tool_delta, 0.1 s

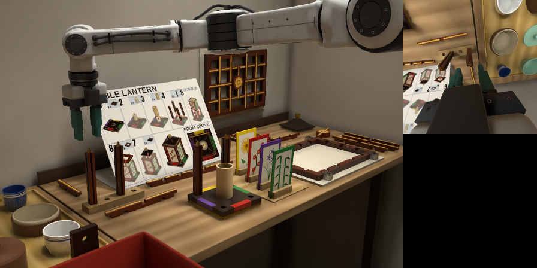R -280 303 1058, 0 100 0, -74 0 -67, 38. Base. Camera 511, 0 28 96, 100 0 0

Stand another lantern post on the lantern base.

R500499500500500500500
